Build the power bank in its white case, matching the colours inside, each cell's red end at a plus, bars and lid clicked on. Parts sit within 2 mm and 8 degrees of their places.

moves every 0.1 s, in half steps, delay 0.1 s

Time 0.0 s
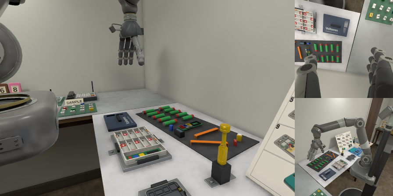C513 R480500444500600500450500587152t500408676i530590678m500590678r470590678e448405354

hold
Ri500503499r500503499
Ri500513494r500513494
Ri500520490r500520490
Ri500528483r500528483
Ri500522485r500522485
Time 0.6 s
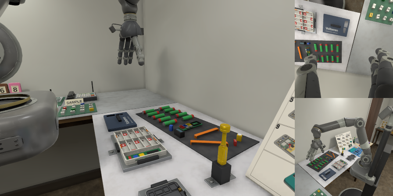C513 R480500444500600500450500587152t500408676i530610668m500590678r470610668e448405354

Ri500512491r500512491
Ri500506495r500506495
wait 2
Ri500502498r500502498
hold
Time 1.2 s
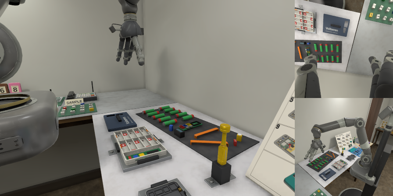C513 R480500444500600500450500587152t500407676i530623659m500590678r470623659e448405354

Re502492502
Ri500503497r500503497e504486503
R500502500e504484503
Re503484505
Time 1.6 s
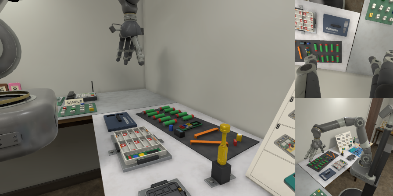C513 R480500444500600500450500587152t500407676i530623659m500590678r470623659e448402355

Re505480505
Re505476505
Re507474507
Re507472507
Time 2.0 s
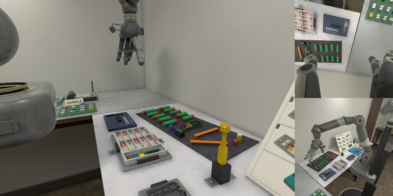C513 R480500444500600500450500587152t500407676i530623659m500590678r470623659e450397356

Re508470510
Re508468510
Re510468510
Re510468510
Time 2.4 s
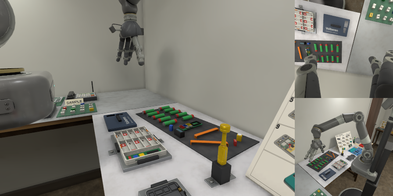C513 R480500444500600500450500587152t500407676i530623659m500590678r470623659e452390359

Re510468512
Re510468512
Re510468512
Re510470512
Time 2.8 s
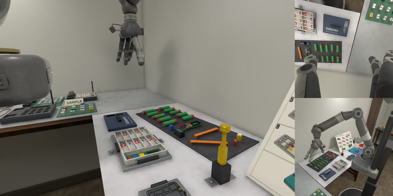C513 R480500444500600500450500587152t500407676i530623659m500590678r470623659e454383361

Re510472512
Re510472514
Re510472514
Re512472514
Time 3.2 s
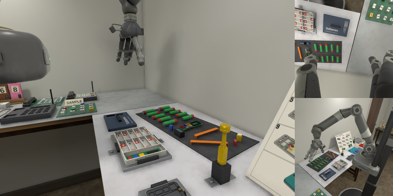C513 R480500444500600500450500587152t500407676i530623659m500590678r470623659e457377365

Re512472514
Re512472514
Re512474514
Re510474514
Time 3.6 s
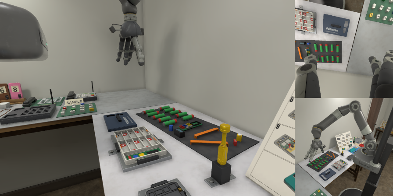C513 R480500444500600500450500587152t500407676i530623659m500590678r470623659e459371368

Re508476514
Re506482511
R500498498e505486507
Re505488507
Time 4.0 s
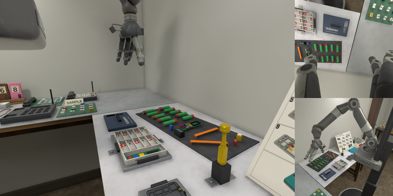C513 R480500444500600500450500587152t500407676i530623659m500590678r470623659e461367371

hold
Re501494504
hold
hold
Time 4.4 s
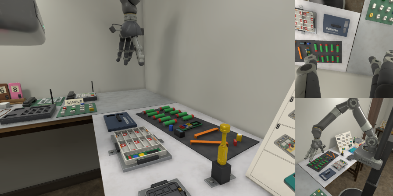C513 R480500444500600500450500587152t500407676i530623659m500590678r470623659e461366372

hold
hold
R502498498500510500500t500505500i500502498m500495500r500502498
R507500495500526500500t500512500m500488500
R517500487500550502500t500511500m500489500
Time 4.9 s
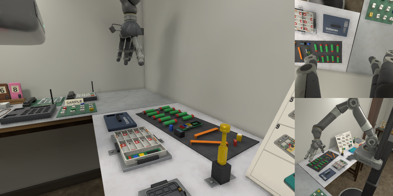C513 R481500444500600500456500590152t500410676i530622659m500587679r470622659e461366372

R526502478502572502500t500510499m500490499
R534506472502582502500t500508499m500490499
R536510468502584502500t500507500m500489500
R536514468502584502500t500506500m500488500
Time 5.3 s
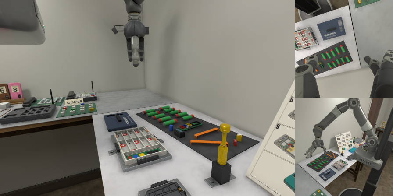C513 R487501439499600501510499599125t500423676i530622660m500572678r470622660e460364371

R538518468502584502500t500507500m500488500
R538522468500584500500t500507500m500488500
R539526466500584500500t500508499m500488500
R538532468502584500500t500508499m500488500
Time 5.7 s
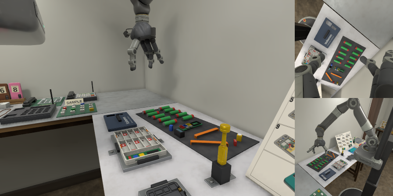C513 R494505432499600503563499577106t500430676i530622660m500559678r470622660e460365371

R538538468502584500500t500509500m500488496
R539542466502584498500t500509500m500488490
R538546468502584498500t500510500m500487484
R536548468502584498500t500510500m500488486
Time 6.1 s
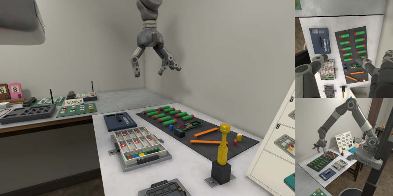C513 R504514424501600504599498514078t500440676i530622660m500541671r470622660e461369377

R538552468502584498500t500510500m500489492
R538554468502584498500t500512493m500490497
R538554468501584496500t500512489m500488499
R538556468501584496500t500512485m500487500
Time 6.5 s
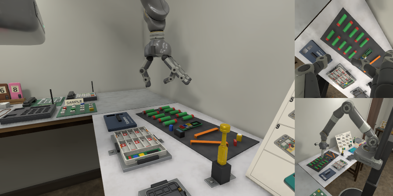C513 R513526417504600504586498449051t500453673i530622660m500527660r470622660e464377384

R536556470501584496500t500512487m500495500
R536554470501584496500t500510492m500495500
R538552468501584496500t500507497m500497500
R538550468498584498500t500505500
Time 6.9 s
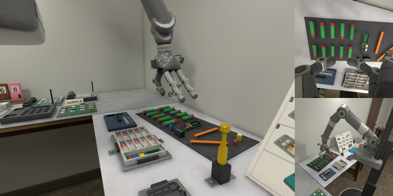C513 R520537411507600500544497410029t500467658i530622660m500519660r470622660e465385391

R540548471498584498500t500505500
R540544471499584496500t500508500
R538538468498584498500
R538532468498584498500t500506500
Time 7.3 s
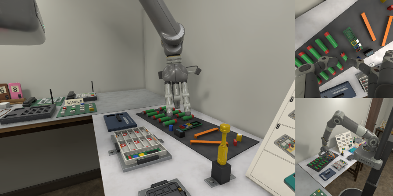C513 R530549403507600493471495404019t500474658i530622660m500516660r470622660e466404402

R538528470498584498500t500505500
R535522474498582498500t500504500
R531516477498576498500t500501499m500498499
R519514483498556500500t500503497i500500499m500493496r500500499
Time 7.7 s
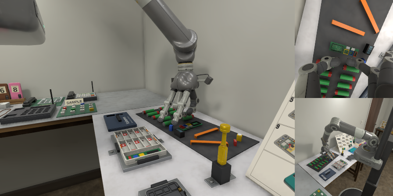C513 R538555396502599489419495442013t500480658i530622660m500516660r470622660e468417406

R510514492500532500500t500501499i500503497m500498499r500503497
R503510496500514500500t500502501i500505496m500502501r500505496
R500506498t500501501i500503497r500503497
Ri500505496r500505496
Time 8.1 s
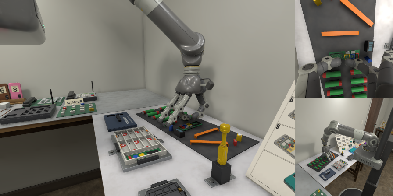C513 R540558395499599488408494462010t500481658i530622659m500514659r470622659e469421406

R500502500i500502498r500502498
hold
hold
hold
R498508498
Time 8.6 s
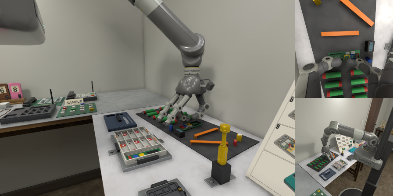C513 R540558395499599488408495461011t500481658i530625657m500516660r470625657e469422406

R496514497500502500500
R498516498
R500514500
R500510500
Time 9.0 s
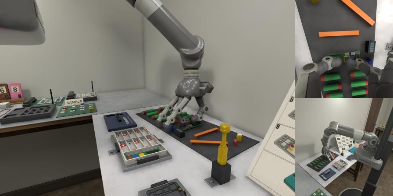C513 R540561394499599488408494462011t500481658i530625657m500516660r470625657e470424406

R500506500
R500506500
hold
Rm500501502
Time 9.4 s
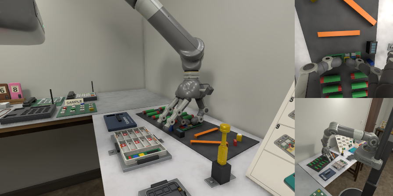C513 R540562394499599488408494462010t500481658i530625657m500515659r470625657e470424406

hold
Rt500504500m500498502
Rt500505500m500497501
Rt500505500m500496501
Rt500504500m500496501
Rt500498500m500496501
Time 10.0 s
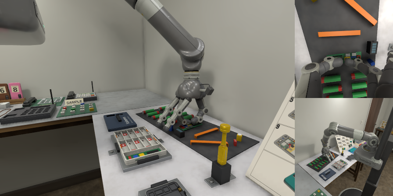C513 R540562394499599489408495462003t500485658i530625657m500512660r470625657e470424406

Rt500500499i500499501m500499499r500499501
Rt500503498i500494505m500496497r500494505
Rt500504498i500493506r500493506
R500502500i500492506m500496498r500492506
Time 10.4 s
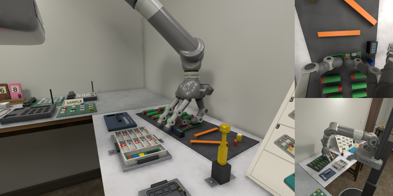C513 R540562394499599488408495462003t500485658i530620661m500511659r470620661e470424406

R498494500i500492506r500492506
R498482500i500492506r500492506
R497464495i500492505m500495498r500492505
R488454486t500502499i500492505m500497499r500492505
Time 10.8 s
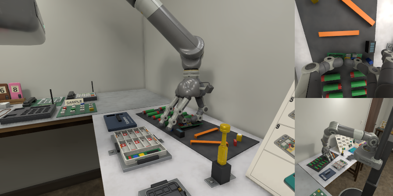C513 R539558394499599489408495462001t500486657i530611668m500510659r470611668e469421406

R466466463t500501500i500493504m500499500r500493504
R442484439500500498500i500498502r500498502
R421494419t500502499i500501499m500498499r500501499
R410498402500502500500i500503498r500503498e507438473
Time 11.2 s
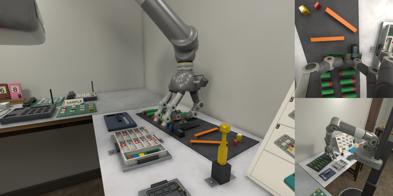C513 R527553382500599489408496462001t500486658i530606671m500510659r470606671e465409404

R405500397e524436460
R408500400i500503498r500503498e533442451
R420500412e538456450
R434500429t500503499i500499501m500497499r500499501e540466450
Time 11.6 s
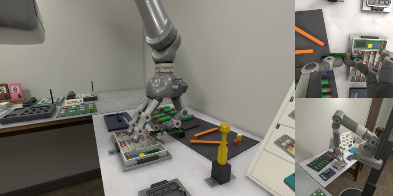C513 R507553360501599489407496463001t500486658i530609669m500510659r470609669e473395393

R442502439500502500500i500496502m500496498r500496502e533480461
R451508446m500497498
R462514461t500502499
R479520480t500501499i500502499m500498499r500502499
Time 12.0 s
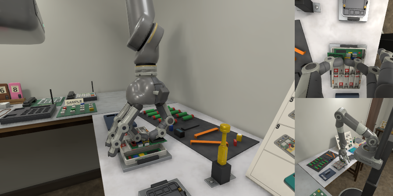C513 R496555348501599490407497463001t500486658i530605671m500511660r470605671e477395390

R493520493i500504498r500504498
R500512498
Rt500502499i500503499m500497499r500503499
R500500500
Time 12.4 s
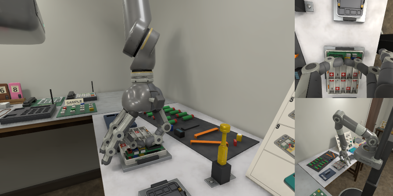C513 R496557347500599489407496463001t500486658i530609669m500511660r470609669e477399392

hold
R500502500
R500508498508500503500i500502499r500502499
R500514498513498504500
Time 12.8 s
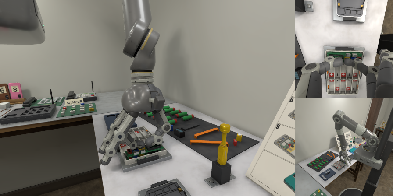C513 R495558348499600491407496463001t500486658i530611668m500510660r470611668e479400391

R503514496i500503498r500503498
R500512498i500504497r500504497
R498510502502500500500
hold
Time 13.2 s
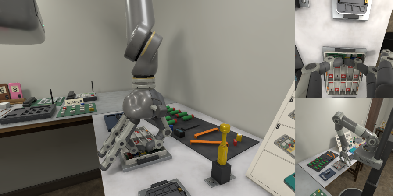C513 R495561347498600496407497462001t500486658i530615665m500510660r470615665e482403391

R500502498
R500502500
Rm500497498
Ri500499500m500496498r500499500
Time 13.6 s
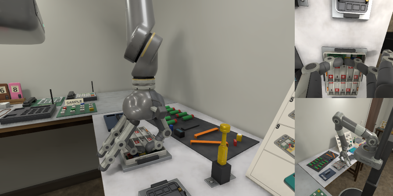C513 R496561347498600496407497462001t500486658i530616665m500511660r470616664e482403391

Rm500497498
R500500500t500501500i500501500m500499500r500501500
Rt500499500m500501500
Rt500497500m500503500
R500498500t500496500m500504500
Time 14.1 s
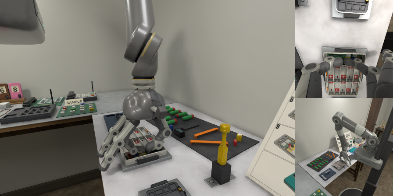C513 R496561347498600496407497462001t500486658i530616664m500511660r470616664e482403391

R500494500m500503500
R500490500
R500486500t500499500i500501499m500501500r500501499
R500484498i500505496r500505496
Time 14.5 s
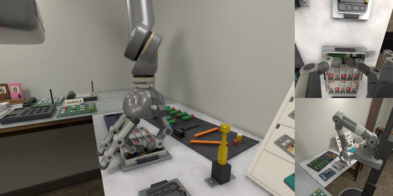C513 R496560347498600496407497462008t500483658i530616664m500514660r470616664e481401390

Ri500507495r500507495
R500498500i500507495r500507495
hold
Ri500502498r500502498
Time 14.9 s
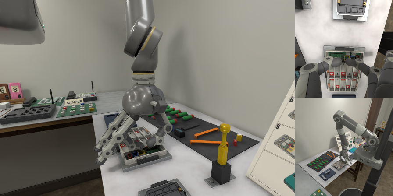C513 R496558347498600496407497462009t500482658i530624658m500515660r470624658e481400389

R500498500t500497500m500504500
R500490500i500503497r500503497
R502482500
R514478503
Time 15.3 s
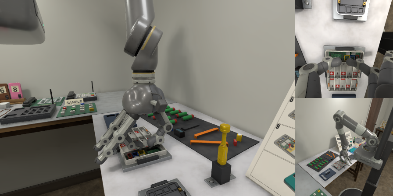C513 R496556347498600496407497462014t500480658i530622659m500518660r470622659e480397388

R533480508
R566490516
R597498526e516506489
R618500532
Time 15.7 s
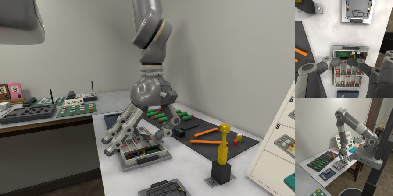C513 R507553350499600496407497462016t500480658i530622659m500518660r470622659e483394383

R626500535500496500500
R628500534500484500500
R630500532500474500500
R630500532502466500500
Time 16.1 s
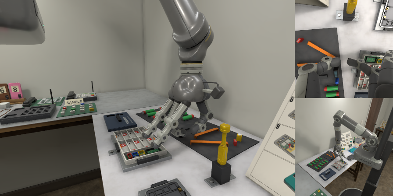C513 R535553357498600496411496455016t500480658i530622659m500518660r470622659e487405387

R628500534502460502500
R622500532502460502500
R609502528504462501500
R580512521504468499500
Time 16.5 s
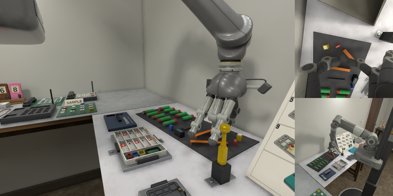C513 R563553364496600495428494431016t500479658i530622659m500518660r470622659e496418382

R548522513502476498500
R521524508
R505520505502496498500
R500512500
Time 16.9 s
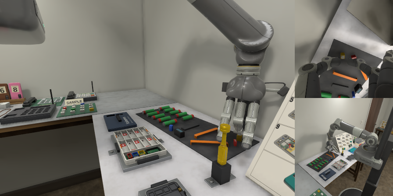C513 R572558367496600496439494421016t500479658i530622659m500518660r470622659e500425379

hold
hold
hold
R500506500
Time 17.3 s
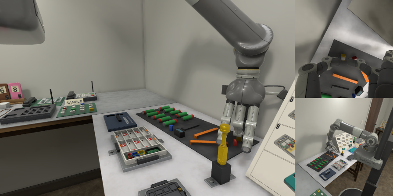C513 R572559367497600496439495421016t500479658i530622659m500518660r470622659e500425379

R500512500500498500500
R500512500
R500506500
R500502500
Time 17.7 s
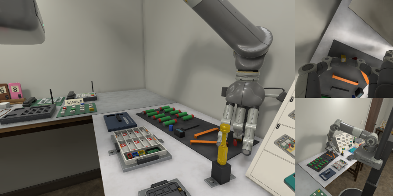C513 R572561367497600496440495420016t500479658i530622659m500518660r470622659e501427379

hold
hold
Rt500506500i500503497m500495500r500503497
hold
Rm500495500
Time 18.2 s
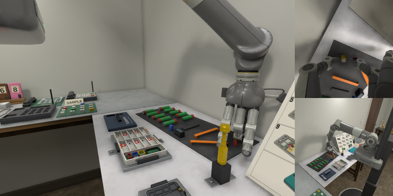C513 R572561367497600496440495420012t500482658i530622660m500516660r470622660e501427379

Rt500504500i500503497m500495500r500503497
Rt500500499i500502498m500497498r500502498
R500502500t500501498i500499501m500495497r500499501
R500502500i500496504r500496504
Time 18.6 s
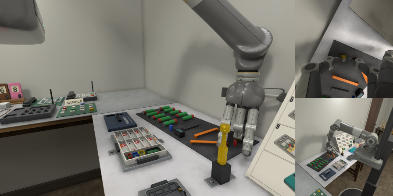C513 R572561367497600496440495420007t500484658i530620661m500514660r470620661e501427379

R500500500t500503498i500494505m500495498r500494505
R500494500i500494505r500494505
R500484500i500494504r500494504
R494472501500496500500
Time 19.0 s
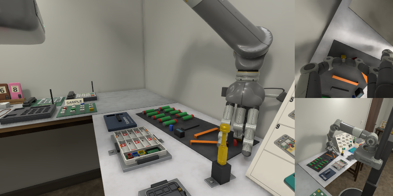C513 R572559367497600496440495420007t500483658i530613667m500513660r470613667e500425379

R481462503500490500500i500497502r500497502
R452468506500480500500i500495503r500495503
R413484509500468500500i500494504r500494504
R380496509500460500500
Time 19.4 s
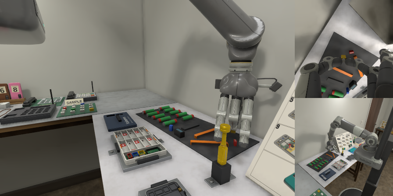C513 R564554368498600496450496414007t500483658i530609669m500513660r470609669e497417381

R363498505500458500500
R358500496500456500500
R361500481500456502500
R366500465500458502500
